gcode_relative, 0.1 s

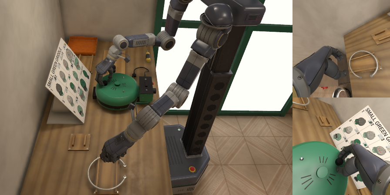R 508 -44 123, 0 0 -100, 87 49 0, 30, tips 14 23 124, 24 68 126, 5 67 125, -10 43 56, -22 41 51. L 500 503 209, 0 0 -100, -99 -16 0, 42, tips 15 -18 124, 23 -75 126, 6 -75 125, -10 -40 66, -21 -39 60. Base. Camera 548 1085 1092, -18 -70 -69, -98 17 8

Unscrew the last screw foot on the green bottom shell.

T1 G91 G1 X0.1 Y-0.3 Z0.1 A0.1 B0.0 C-10.8 S30.4
T1 M100 (index) 0.0 1.5 0.0
T1 M100 (middle) 0.0 2.1 0.1
T1 M100 (ring) 0.1 -0.2 1.4
T2 G91 G1 X0.0 Y0.0 Z0.0 A0.0 B0.0 C0.0 S42.0
